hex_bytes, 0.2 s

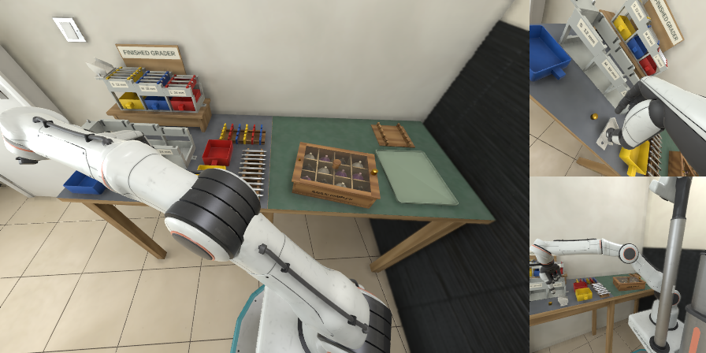R -413 499 436, 23 97 0, -9 2 100, 24, tips 21 35 177, 22 98 178, 9 62 105, -14 57 94, -30 55 85. Base. Camera 614, 0 77 64, 100 0 0

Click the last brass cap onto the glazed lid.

82587F8E18008E37EBD4C800800800800800800800800800800800800800800800800800800
